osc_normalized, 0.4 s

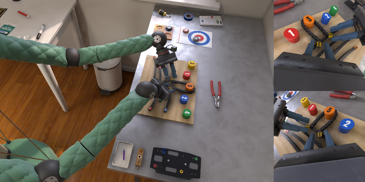R 945 396 32, 54 60 -59, 72 -70 -5, 33. L 951 470 31, 45 -66 -60, -80 -59 5, 33. Camera 873 -281 935, -8 57 -82, 99 15 1

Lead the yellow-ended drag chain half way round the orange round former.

[-0.025, -0.035, 0.111, 0.000, 0.000, 0.000, 0.39, -0.024, 0.034, 0.112, 0.000, 0.000, 0.000, 0.40]
